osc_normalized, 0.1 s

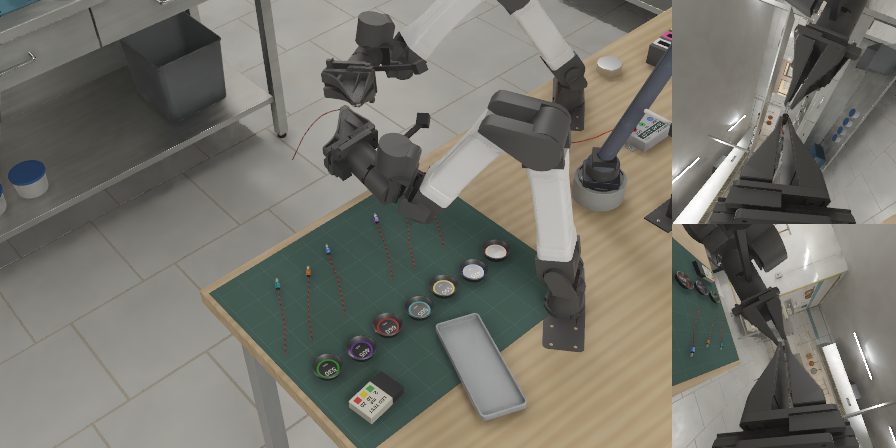R 457 75 245, 15 98 12, 9 -13 99, 4. L 474 104 243, 73 -66 19, 6 -21 -98, 7. Camera 174 1336 1187, 19 -69 -69, -98 -20 -7

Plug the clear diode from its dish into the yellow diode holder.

[0.003, 0.002, -0.006, 0.000, 0.000, 0.000, 0.97, 0.000, 0.000, 0.000, 0.000, 0.000, 0.000, 0.90]
